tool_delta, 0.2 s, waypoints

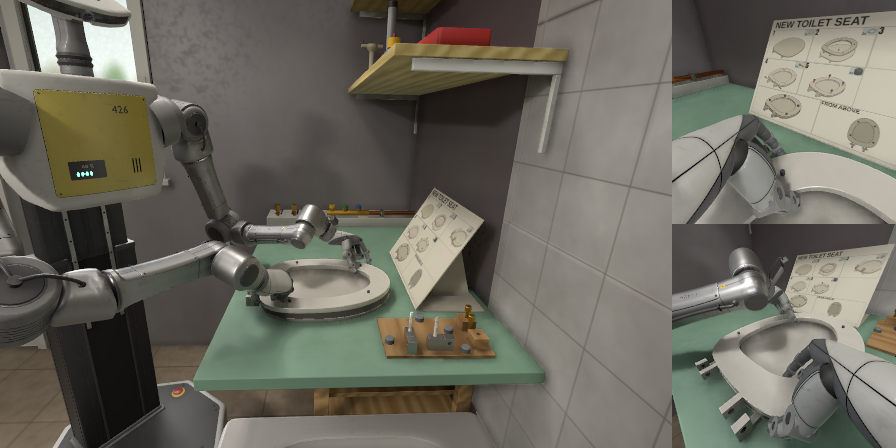R -168 462 817, -28 82 50, 88 0 48, 36, tips 13 15 134, 17 87 136, 7 48 68, -11 46 60. L 97 462 1023, 43 81 -39, -67 0 -75, 33, tips 13 -17 134, 17 -83 135, 7 -49 68, -11 -47 60. Base. Camera 1281, 1 30 95, 100 -2 0

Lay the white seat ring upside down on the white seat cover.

R500502503501500499485t502531493i503466492m500500500r500499501 L496497501500500499485t501475495i502523495m500500500r500500500 B500500500
